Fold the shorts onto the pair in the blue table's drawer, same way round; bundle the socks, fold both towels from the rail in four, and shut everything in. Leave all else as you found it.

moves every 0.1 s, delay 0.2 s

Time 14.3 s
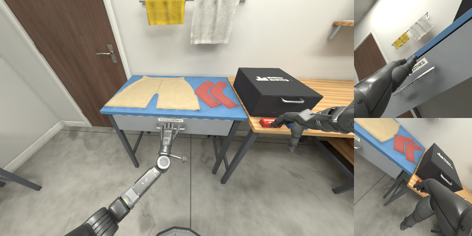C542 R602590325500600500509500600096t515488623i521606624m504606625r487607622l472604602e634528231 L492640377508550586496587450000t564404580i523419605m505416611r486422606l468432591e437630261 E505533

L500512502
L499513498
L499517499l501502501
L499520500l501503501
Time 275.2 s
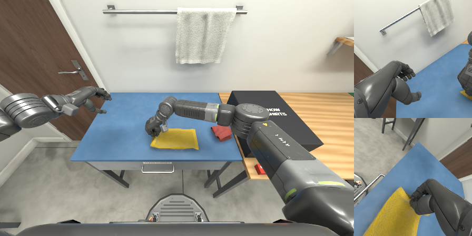C549 R474640341512599500401512499000t515547621i519557626m503554625r487550622l473552609e563576314 L425588347524589538485542411047t515484625i521423626m504422626r488422622l472420610e366553242 E500548

Rm500493496
hold
Rt505522488i502478491
hold
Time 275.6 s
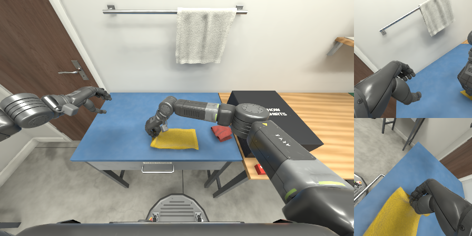C549 R474640341512599500401512499000t514548621i518557626m503552624r487549621l473551609e563576314 L425588347524589538485542410047t515484625i521423626m504422626r488422622l472420610e366553242 E500548

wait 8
R496507499
R491514499
R489518499e485508497
R489516500501500501500e485506498
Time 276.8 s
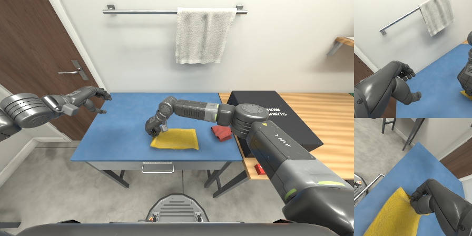C549 R473641341512599500401512499000t513548621i517557626m503553625r487548621l473551609e562577314 L425588347524589538485542411047t515484625i521423626m504422626r488422622l472420610e366553242 E500548

R492509499t504513494i503485494m501498498r500505501l499504501
R497502499t502493501i503500498m501508500r500514501l498513501
R499499499500500501500t501479503i503513500m501512500r500518501l500519500
R498498499t500475503i502512499m501514500r501512500
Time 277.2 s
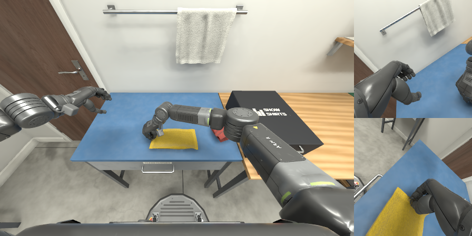C549 R469648341512599500401512499000t514548621i518557626m503553625r487550621l472551609e557580313 L425588347524589538485542410047t515484625i521423626m504422626r488422622l472420610e366553242 E500548

R498498499500500501500t500481503m500510501r500508499
R498498499t500493501m500505501l500503500
R498498500500500501500i500500501m500501500r500503500
R498498500500500502500i500499500l500501500
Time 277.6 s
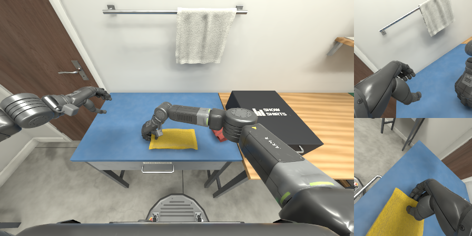C549 R468647341511599500401511499028t515525624i521569625m504568625r488567622l472570609e556580313 L425588347524589538485542411047t515484625i521423626m504422626r488422622l472420610e366553242 E500548

R499498499t500501500
R499497499t500499500i500502500m500502501r500502500l500503500
R501491499500500502500t500493500i500508500m500507500r500507500l500507500
R503484499500500504500i500507500l500507500
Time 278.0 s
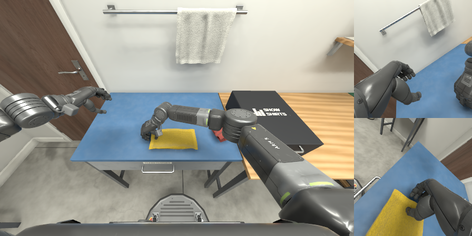C549 R467647341509600500400509499030t515524625i521569625m504569625r488569622l472571609e556581313 L425588347524589538485542410047t515484625i521423626m504422626r488422622l472420610e366553242 E500548

R505480500501500504500t500495500
R507481499500500503500t500499500i500501500m500501500r500501500l500501500
R512488499500500502500t500495500i500505500m500505500r500506500l500505500
R518494499t500489500i500511500m500511500r500511500l500511500
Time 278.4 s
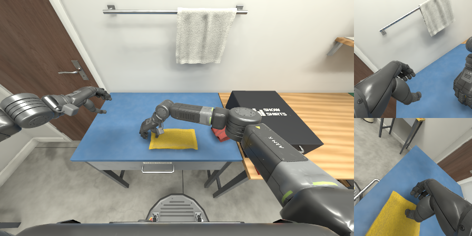C549 R467643341506600500400506499042t515518625i521575625m504575625r488576622l472578609e559579313 L425588347524589538485542411047t515484625i521423626m504422626r488422622l472420610e366553242 E500548

R522497500500500501500t500488500i500512500m500512500r500512500l501509500
R522498500
R522498499l500502499
R522498499500500501500e519497498
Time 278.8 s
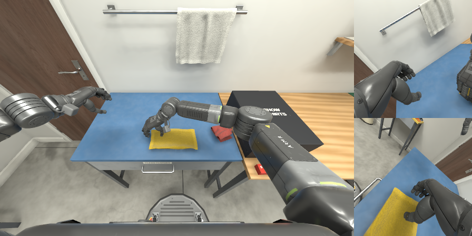C549 R474638341503600500400503499062t515509625i521586625m504586625r487586622l472589609e567579313 L425588347524589538485542411047t515484625i521423626m504422626r488422622l472420610e366553242 E500548

R521498499
R521497500
R522497499
R522497499500500501500
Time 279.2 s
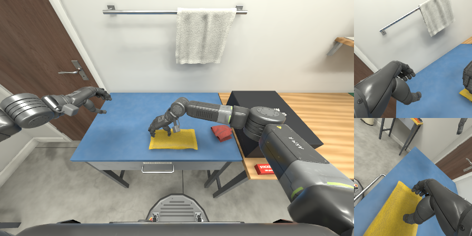C549 R482638341502600500400502499069t515505625i521589625m504589625r487589622l473591608e576578312 L425588347524589538485542411047t515484625i521423626m504422626r488422622l472420610e366553242 E500548

R521498499
R522498500
R522498500
R520497499499500501500
